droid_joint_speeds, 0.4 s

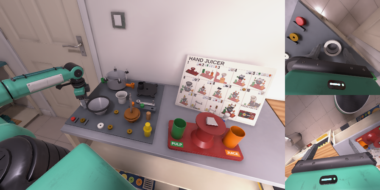R joints 7 117 24 121 -51 100 -141, 361 -388 381, 0 0 -100, 0 100 0, 110. L joints 109 102 -116 102 84 -83 -37, 377 661 38, 0 0 -100, 61 79 0, 76. Torso joints 546. Base. Head 36 40. Camera 121 51 566, 62 45 -64, 59 -81 0

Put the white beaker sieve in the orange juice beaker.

[0.00, 0.00, 0.00, 0.00, 0.00, 0.00, 0.00, 0.00, 0.00, 0.00, 0.00, 0.00, 0.00, 0.00, 0.00, 0.56, 0.000, 0.000, 0.000, 0.000, 0.00, 0.00]
